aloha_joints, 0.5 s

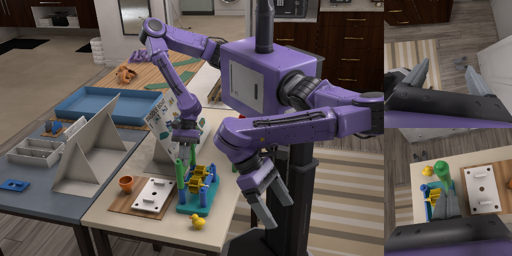R joints 121 26 44 135 32 44 77, 395 -18 171, 41 38 -83, 69 -73 0, 5. L joints 149 72 33 108 21 149 77, 408 498 334, -23 52 -82, 91 42 1, 80. Torso joints 838. Base. Camera 883 1007 963, -40 -77 -50, -86 50 -7
[2.604, 1.254, 0.584, 1.881, 0.371, 2.602, 1.336, 0.85, 2.111, 0.456, 0.776, 2.352, 0.556, 0.771, 1.348, 0.06, 0.838, 0.000, 0.000, 0.000]

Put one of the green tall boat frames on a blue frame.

[2.604, 1.253, 0.584, 1.880, 0.371, 2.602, 1.335, 0.85, 2.099, 0.451, 0.776, 2.347, 0.543, 0.777, 1.353, 0.24, 0.838, 0.000, 0.000, 0.000]
